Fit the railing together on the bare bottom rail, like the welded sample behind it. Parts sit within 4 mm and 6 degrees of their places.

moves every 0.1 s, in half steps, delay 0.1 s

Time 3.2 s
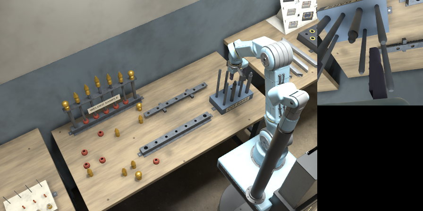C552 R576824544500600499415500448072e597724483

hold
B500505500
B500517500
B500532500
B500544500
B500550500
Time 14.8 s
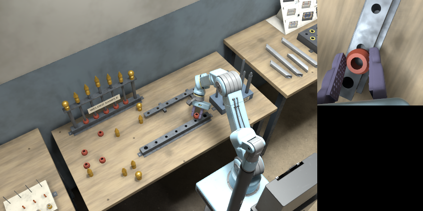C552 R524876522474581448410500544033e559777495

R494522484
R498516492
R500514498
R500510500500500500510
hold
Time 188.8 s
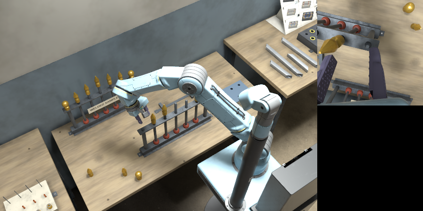C552 R459815469530593480444500417049e515732461

R466566434500498498500
R472576440
R480584446498498500500
R488588452498498500500
R490590454
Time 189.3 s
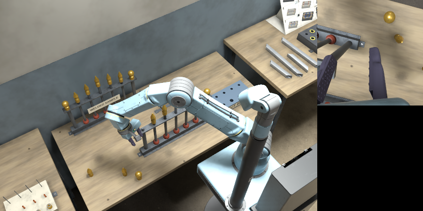C552 R451834451531593480446500416049e504743455

R488590454500498500500
R488588454500496500500
R488586452
R490580452
R492568458500500500500
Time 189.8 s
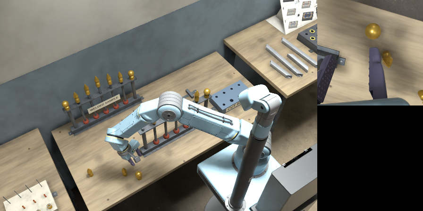C552 R448859438532593481448500415049e493759450

R492548470
R494526484
R500512494
hold
hold
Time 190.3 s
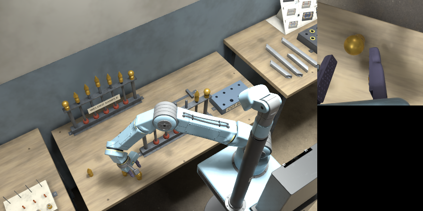C552 R446871431533593481448501415049e489767446

hold
R506516502
R510534506
R512544506
R512544504
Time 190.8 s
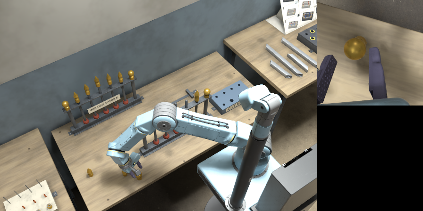C552 R448875432533593481448501415049e489769446

R508536502
R506528504
R504520504
R502514504
hold
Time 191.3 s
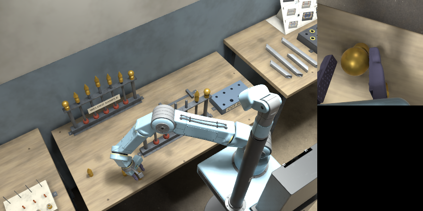C552 R450884433533593481448500415049e487775447

hold
R502500500500500500460
R502500500500500500460
R500500500500500498460
hold
hold
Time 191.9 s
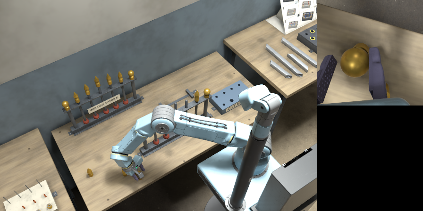C552 R450884433533592481448501415049e487775447

R500500500500498502460
R500500500500500502464
R500500500500500500500
R500496500
R496478506
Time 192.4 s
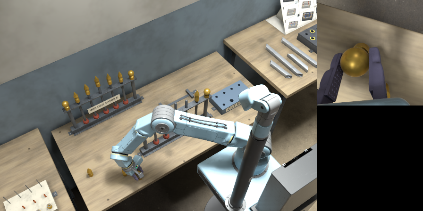C552 R450884433533592481448501415035e487775447

R492454514
R486430530
R482414544500498500500
R480408554
R484408556
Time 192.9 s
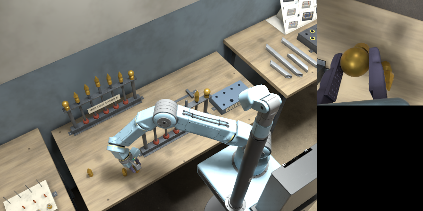C552 R447870439533593481449500414035e490767450

R486408558500498500500
R490410558
R494410560500498498500
R500410560500498498500
R508416562500498500500
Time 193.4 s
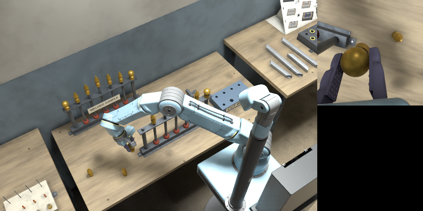C552 R443845455533592481450500413035e496756457

R518424564500498500500
R532438562500498500500
R542454556
R540470542
R530480532
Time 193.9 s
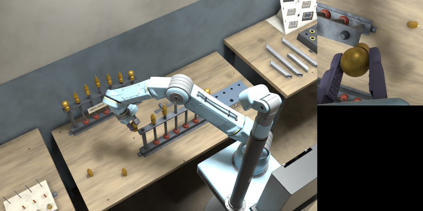C552 R450826472533592481451500413035e505745463

R516490516
hold
hold
hold
R510504490
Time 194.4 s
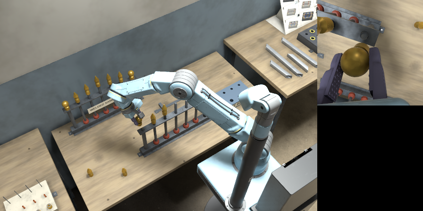C552 R454824476533592481451500413035e508742465

R520510480
R520512482
R510514490
R504514496
R502510498500498500500
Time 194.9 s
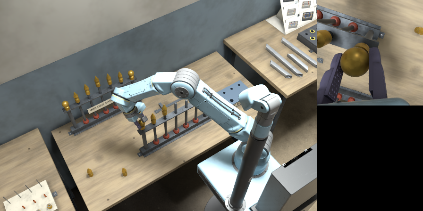C552 R458827473533592481451500413035e510740464

R500508500
R500510500
R500512500
R500514500
R500514500
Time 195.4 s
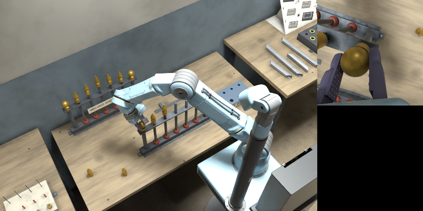C552 R458830473533592482452500412035e509741465

R500512500
R500506500
hold
hold
R500506500500500500510
hold
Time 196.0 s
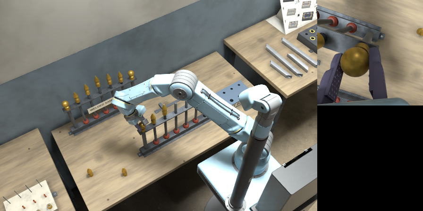C552 R458832473534592482452500412035e508742465

hold
hold
R498492498
R496480496
R494464494
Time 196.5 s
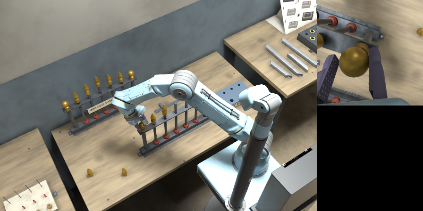C552 R457832473534592482452500412045e508742465

R490448496
R480448498498506498500
R466464492498516498500
R448488484496532496497
R428508474494548494500
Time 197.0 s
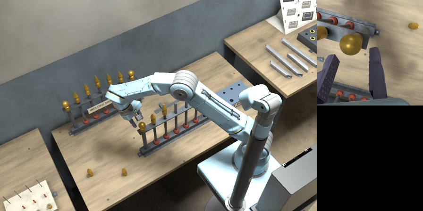C552 R451820471533592478444500417045e508741463

R420522470492558492497
R422530470492562492500
R428532472490564494500
R432534474490566496500
R438536474490566498500
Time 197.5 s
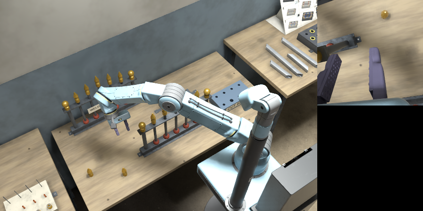C552 R431827463520587456408501460042e497759463

R442540476490564500500
R446544480488564502500
R450548482488566502500
R454552484490566502500
R454554484490566504500
